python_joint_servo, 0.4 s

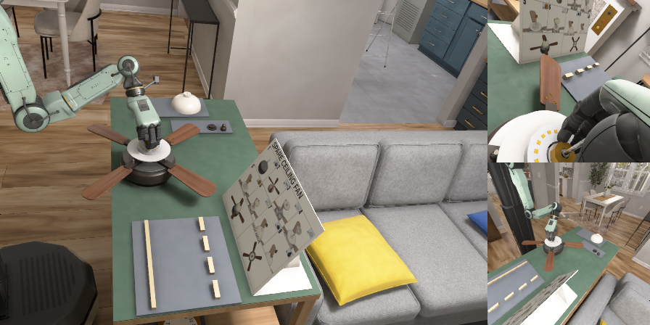R joints -6 3 115 -39 -110 68, 500 -78 145, 0 0 -100, 18 -98 0, 23, tips 19 35 148, 31 77 150, 7 76 149, -14 51 67. Torso joints 784. Base. Camera 172 -1248 1014, 43 68 -60, 89 -42 16
arm.servo_j([-0.102, 0.059, 2.012, -0.689, -1.915, 1.195])
arm.gripper.move(0.023)
arm.move_thumb(0.019, 0.035, 0.148)
arm.move_index(0.031, 0.077, 0.150)
arm.move_middle(0.007, 0.076, 0.149)
arm.move_ring(-0.014, 0.051, 0.067)
torso.move(0.784)
base.move(0.000, 0.000, 0.000)

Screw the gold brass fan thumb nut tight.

arm.servo_j([-0.101, 0.057, 2.016, -0.686, -1.905, 1.179])
arm.gripper.move(0.022)
arm.move_thumb(0.018, 0.034, 0.148)
arm.move_index(0.031, 0.078, 0.150)
arm.move_middle(0.007, 0.077, 0.149)
arm.move_ring(-0.014, 0.051, 0.068)
